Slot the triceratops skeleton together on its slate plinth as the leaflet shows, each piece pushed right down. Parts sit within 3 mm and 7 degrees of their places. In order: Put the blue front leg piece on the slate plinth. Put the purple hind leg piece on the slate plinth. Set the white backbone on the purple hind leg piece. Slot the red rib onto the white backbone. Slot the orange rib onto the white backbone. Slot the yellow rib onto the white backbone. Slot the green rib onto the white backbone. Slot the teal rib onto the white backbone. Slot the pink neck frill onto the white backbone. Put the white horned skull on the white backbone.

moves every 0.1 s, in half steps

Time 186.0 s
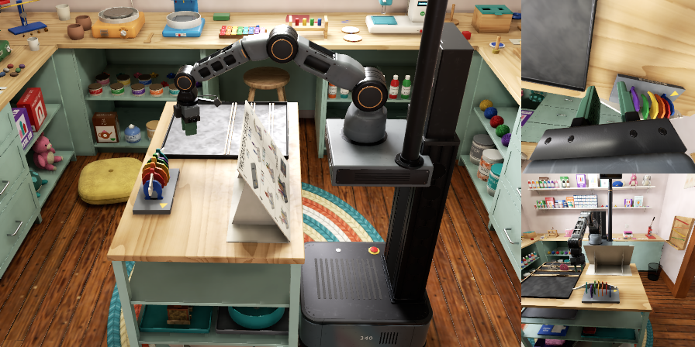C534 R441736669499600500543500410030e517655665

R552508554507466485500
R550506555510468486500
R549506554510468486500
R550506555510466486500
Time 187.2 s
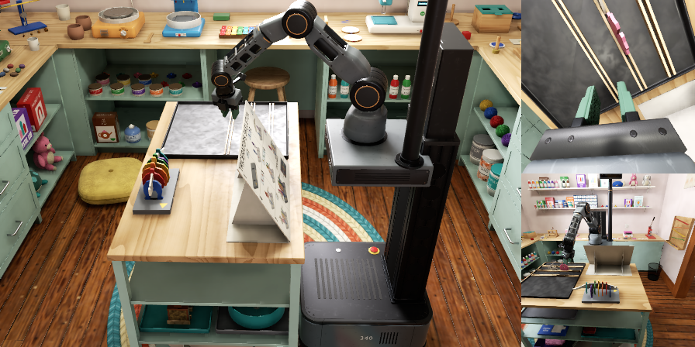C534 R475738704512594531593500464030e530638674

R546508553515468494500
R542510551514470495500
R537510547512472496500
R533510541512476496500
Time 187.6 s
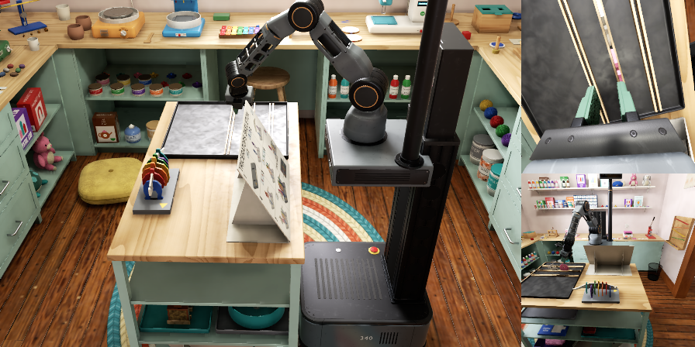C534 R485739714506591542599500486030e535634676

R525512533511480498500
R521512527509484499500
R515512521506490501500
R509510516503492501500
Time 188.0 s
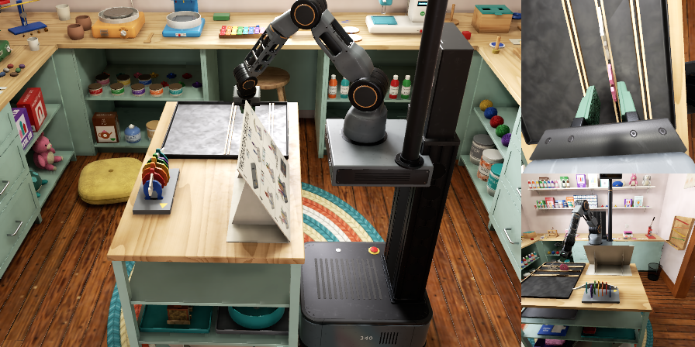C534 R490741719502588547600500496030e537633678

R504510509
R499510506502498499500
hold
R497504502
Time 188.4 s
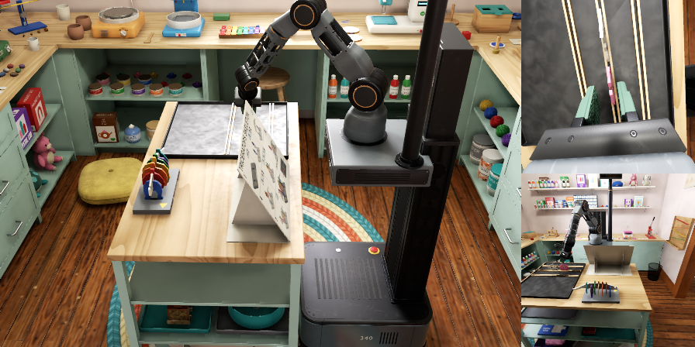C534 R490742719501588548600499498030e537633679

hold
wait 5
R499508503
R499514503
R498522504
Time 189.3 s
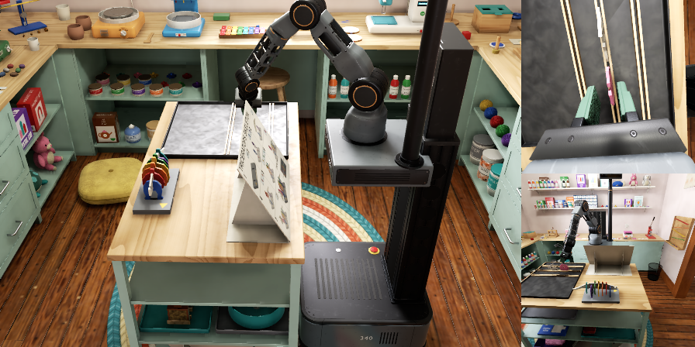C534 R490743719501588548600500498030e537634679

R498528504
R498534504
R497538502
R497540502
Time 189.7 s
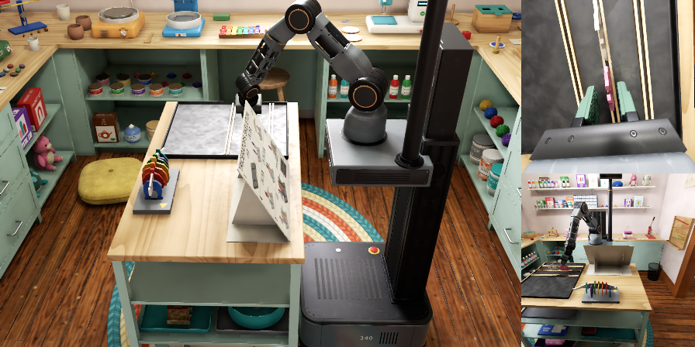C534 R490750720502588548600499498030e533637680

R497538502
R498532501
R498526501500500500493
R497518502
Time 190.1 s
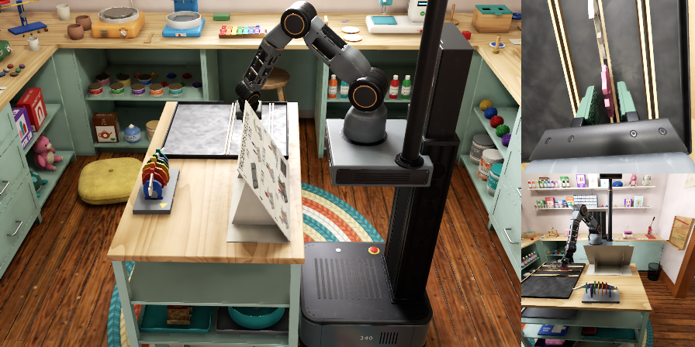C534 R491756720502588548600500498030e530641682

R497514502500500500493
hold
R497504502500500500493
hold
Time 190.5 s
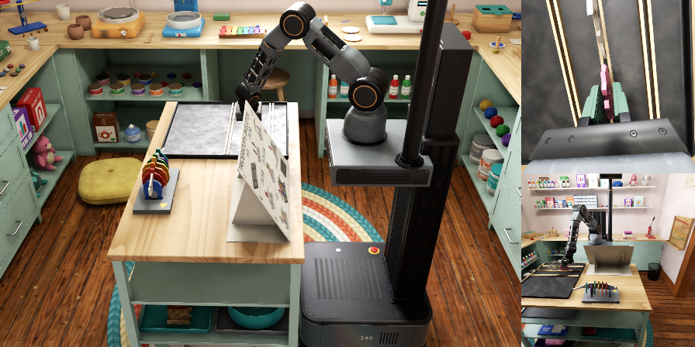C534 R491757720501588548600500498018e529642682

R497502502499500498493
hold
R497504502500500500496
hold
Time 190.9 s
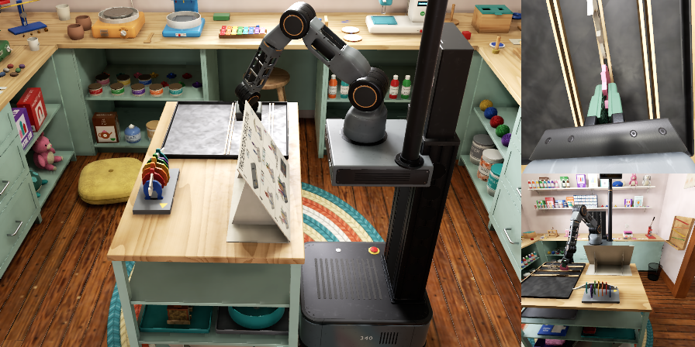C534 R491757720502588548600500498006e529642682

R497504502500500500497
hold
hold
R497500502
R497496502
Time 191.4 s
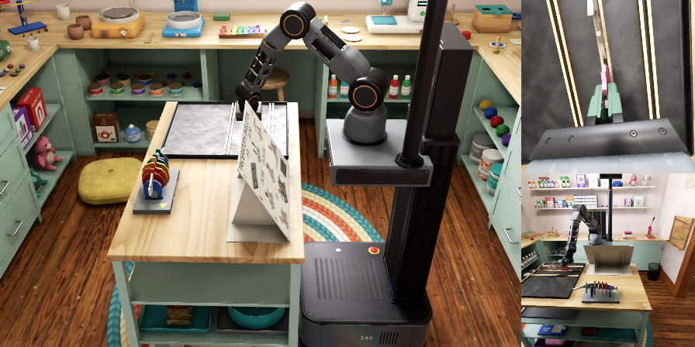C534 R491756720502588548600500498006e530642682

R497484502
R496474501
R493466497497498499500
R489460491499496498500
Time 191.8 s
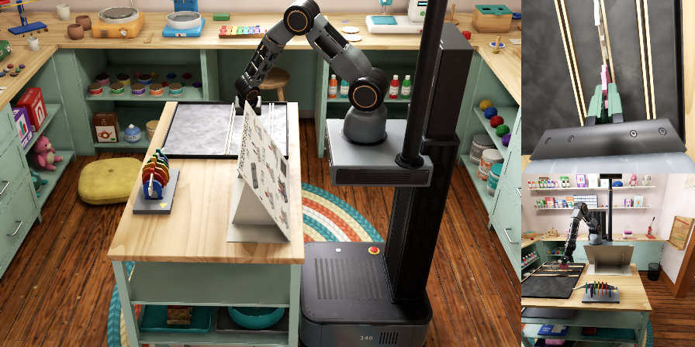C534 R490750719501588547600500499006e532638681

R479452483500492500500
R470446474500488500500
R462442466500482500500
R452440458500478500500
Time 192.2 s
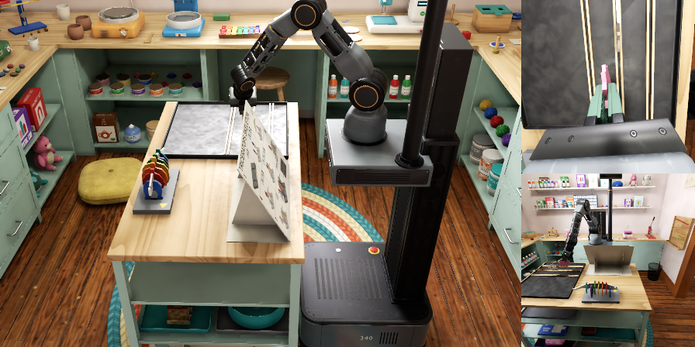C534 R483737712496588548600500509006e537632675

R443444449500476500500
R436446442500472500500
R430450434499470498500
R426454432499468498500
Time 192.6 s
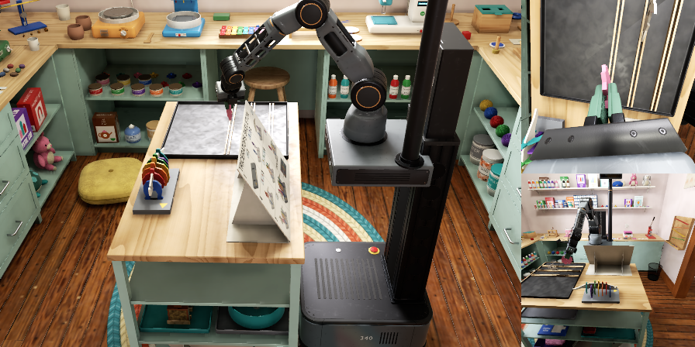C534 R470725699486588546595499530006e539629668

R425456430500466500500
R425456430498466501500
R426458427498466501500
R427462426500466500500
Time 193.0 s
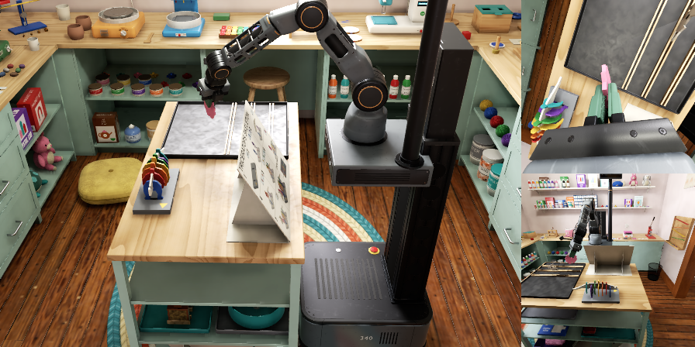C534 R454716683475588541585499553006e538629662

R429470422500466500500
R434478422498466501500
R436486418498464501500
R438494414500464500500
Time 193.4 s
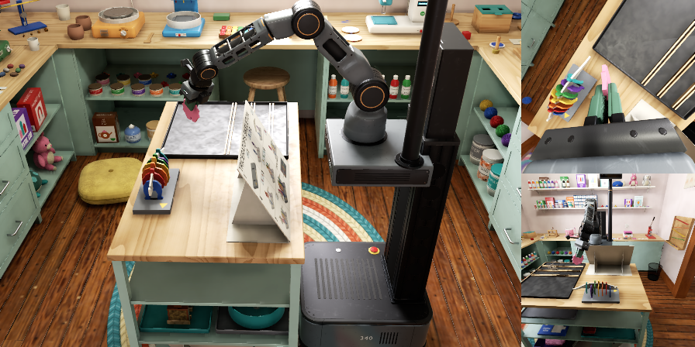C534 R441711665466588533568499573006e534632657

R443504410500466500500
R446512408499464503500
R450520403499464503500
R452526402498464501500
